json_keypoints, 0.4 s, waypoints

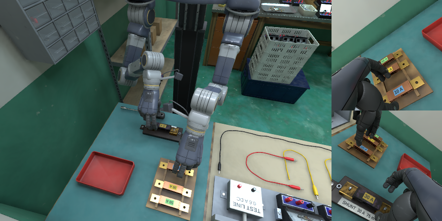R 460 -40 82, 0 11 -99, 100 0 0, 50, tips 15 16 124, 23 82 125, 6 80 125, -10 40 66, -21 39 60. L 610 92 77, -1 -10 -99, -100 2 0, 51, tips 15 -15 124, 23 -81 126, 6 -82 125, -10 -40 66, -22 -39 60. Base. Camera 847 106 633, -62 -17 -77, -25 97 0
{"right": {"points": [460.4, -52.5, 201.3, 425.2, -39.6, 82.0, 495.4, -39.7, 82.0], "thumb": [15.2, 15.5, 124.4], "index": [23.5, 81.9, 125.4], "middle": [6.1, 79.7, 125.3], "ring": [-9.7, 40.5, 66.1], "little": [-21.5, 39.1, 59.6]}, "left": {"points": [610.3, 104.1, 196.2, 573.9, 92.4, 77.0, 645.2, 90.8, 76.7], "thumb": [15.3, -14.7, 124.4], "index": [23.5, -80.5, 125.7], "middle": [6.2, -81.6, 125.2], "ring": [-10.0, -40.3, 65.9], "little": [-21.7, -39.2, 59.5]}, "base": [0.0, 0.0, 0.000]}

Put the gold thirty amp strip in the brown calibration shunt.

{"right": {"points": [459.7, -25.1, 198.4, 429.9, -20.7, 78.6, 489.1, -20.8, 78.4], "thumb": [15.7, 22.9, 123.4], "index": [23.4, 74.6, 124.9], "middle": [6.1, 72.9, 124.7], "ring": [-9.8, 40.5, 65.2], "little": [-21.4, 39.1, 58.6]}, "left": {"points": [661.9, 92.7, 190.7, 637.7, 89.6, 70.8, 685.6, 88.1, 70.7], "thumb": [15.8, -26.7, 123.5], "index": [23.5, -69.8, 125.3], "middle": [6.2, -70.4, 124.8], "ring": [-10.1, -40.0, 65.6], "little": [-21.1, -39.2, 58.6]}}
